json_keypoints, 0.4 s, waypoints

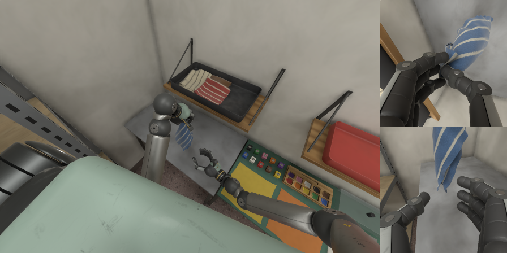R 434 108 171, 42 90 -15, 91 -42 2, 42, tips 0 -31 145, 23 29 147, 0 29 147, -23 29 147. L 502 210 388, 51 -7 -86, -70 55 -46, 0, tips 0 5 143, 23 -2 144, 0 -12 147, -23 -2 144. Base. Head 23 54. Camera 121 28 913, 53 23 -81, 39 -92 0
{"right": {"points": [384.6, 0.8, 190.0, 406.3, 121.3, 171.0, 462.6, 95.4, 171.9], "thumb": [0.0, -30.7, 144.8], "index": [23.0, 28.7, 146.7], "middle": [0.0, 28.9, 146.6], "ring": [-23.0, 28.8, 146.6]}, "left": {"points": [441.2, 218.8, 490.6, 495.0, 215.3, 383.0, 508.9, 204.2, 392.1], "thumb": [0.0, 5.0, 142.6], "index": [23.0, -1.9, 143.6], "middle": [0.0, -11.5, 147.4], "ring": [-23.0, -2.2, 143.8]}, "base": [0.0, 0.0, 0.000], "head": [0.397, 0.950]}

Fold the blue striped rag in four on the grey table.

{"right": {"points": [380.0, 12.2, 174.1, 404.7, 132.4, 156.5, 460.4, 105.1, 157.4], "thumb": [0.0, -30.9, 144.8], "index": [23.0, 28.8, 146.6], "middle": [0.0, 29.0, 146.6], "ring": [-23.0, 28.9, 146.6]}, "left": {"points": [440.8, 217.4, 495.1, 495.2, 211.4, 387.8, 510.6, 203.8, 397.9], "thumb": [0.0, -1.8, 139.1], "index": [23.0, -1.8, 143.4], "middle": [0.0, -2.5, 143.6], "ring": [-23.0, -2.3, 144.5]}, "base": [-0.1, 0.1, 0.000], "head": [0.395, 0.948]}
